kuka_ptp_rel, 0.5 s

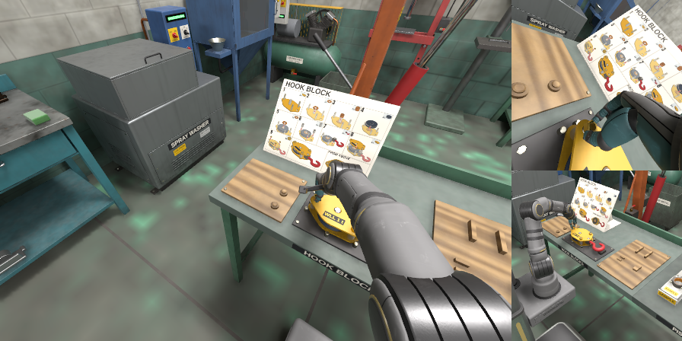R joints -71 19 -43 105 17 26 -2, 470 268 68, -2 0 -100, 92 39 -2, 6, tips 13 27 104, 13 53 105, 5 37 53. Torso joints 483. Base. Camera 8 203 589, 61 38 -69, 53 -85 0

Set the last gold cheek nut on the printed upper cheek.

PTP_REL {A1 -4.91, A2 28.09, A3 -14.96, A4 -23.32, A5 2.45, A6 38.00, A7 55.74}
GRIP(0.0)
